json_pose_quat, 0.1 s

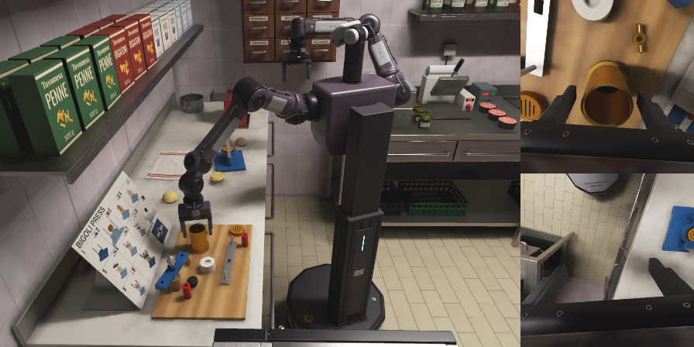R 438 74 430, 0 0 -100, 0 100 0, 110. L -122 682 86, 0 0 -100, 16 99 0, 81. Base. Camera -1226 774 973, 82 -25 -51, -30 -95 -2
{"right": {"position": [0.438, 0.074, 0.430], "rotation": [0.001, 0.000, -1.000, 0.001], "gripper": 0.110}, "left": {"position": [-0.122, 0.682, 0.086], "rotation": [0.002, -0.079, -0.997, -0.001], "gripper": 0.081}, "base": [0.000, 0.000, 0.000]}

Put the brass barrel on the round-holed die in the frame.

{"left": {"rotation": [0.001, -0.080, -0.997, -0.001], "gripper": 0.041}}
